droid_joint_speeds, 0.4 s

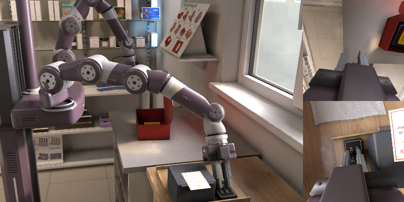R joints 27 76 10 32 -31 51 78, 575 -551 39, 3 -47 -88, -100 -5 -1, 20. L joints 9 16 10 124 8 21 -24, 408 236 161, 18 -2 -98, -13 -99 0, 30. Torso joints 692. Base. Camera 178 -1361 598, 19 93 -31, 98 -20 1

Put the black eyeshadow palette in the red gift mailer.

[-0.10, -0.36, 0.31, 0.30, -0.12, -0.16, 0.27, 0.79, 0.00, 0.00, 0.00, 0.00, 0.00, 0.00, 0.00, 0.69, -0.001, 0.000, 0.000, 0.000]
